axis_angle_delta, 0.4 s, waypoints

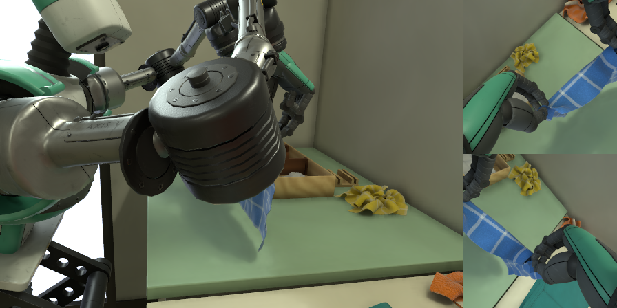R 477 -83 250, -18 -4 -98, 96 21 -18, 0, tips 17 46 122, 23 55 124, 6 55 124, -10 43 56, -22 42 51. L 464 85 249, -16 1 -99, -98 6 16, 0, tips 16 -42 122, 23 -55 124, 6 -55 123, -10 -43 56, -22 -42 51. Base. Camera 261 -689 377, 22 94 -26, 98 -21 4

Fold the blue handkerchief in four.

right position: -1.6 -0.3 -0.5; rotation: -0.28 0.95 0.13 0.2; thumb: 0.0 0.9 -0.4; index: -0.1 -0.3 -0.1; middle: -0.1 -0.5 -0.2; ring: -0.1 0.0 -0.1; little: 0.1 -0.1 0.1
left position: -1.6 -0.3 -0.5; rotation: 0.06 1.00 0.03 0.2; thumb: 0.1 -1.0 -0.4; index: -0.1 0.5 -0.2; middle: 0.0 0.3 -0.2; ring: 0.0 0.0 0.0; little: 0.1 0.1 0.0
base: 0.0 0.0 0.0
